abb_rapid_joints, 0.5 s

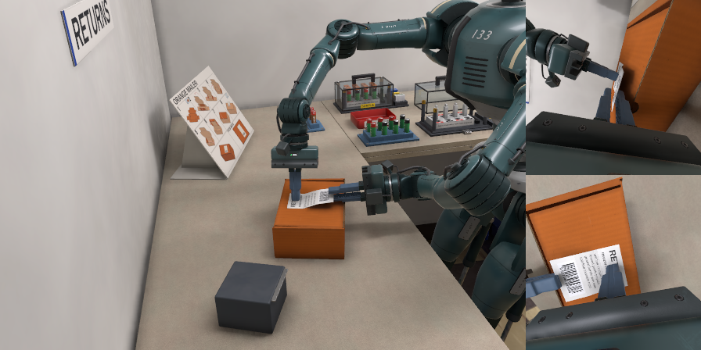R joints 94 4 -119 64 111 -55 -22, 545 30 97, 7 20 -98, 97 -25 1, 0. L joints 60 34 -117 115 -41 -80 23, 456 63 105, 96 -26 -12, -11 3 -99, 10. Torso joints 447. Base. Camera 699 1131 681, -6 -90 -43, -99 11 -8
T_ROB_R: MoveAbsJ [94.0,3.6,-118.8,64.1,111.5,-54.7,-21.7], vmax, fine, tool0;
T_ROB_R: g_MoveTo 0.0;
T_ROB_L: MoveAbsJ [60.4,33.6,-116.7,115.2,-41.2,-80.3,22.7], vmax, fine, tool0;
T_ROB_L: g_MoveTo 9.9;
Set_torso [446.8];
Set_base [0.0,0.0,0.0];

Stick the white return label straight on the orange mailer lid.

T_ROB_R: MoveAbsJ [94.1,3.7,-118.6,64.1,111.8,-55.1,-21.8], vmax, fine, tool0;
T_ROB_R: g_MoveTo 33.0;
T_ROB_L: MoveAbsJ [60.1,34.5,-117.6,117.5,-42.2,-81.9,22.2], vmax, fine, tool0;
T_ROB_L: g_MoveTo 15.1;
Set_base [0.2,0.1,0.0];
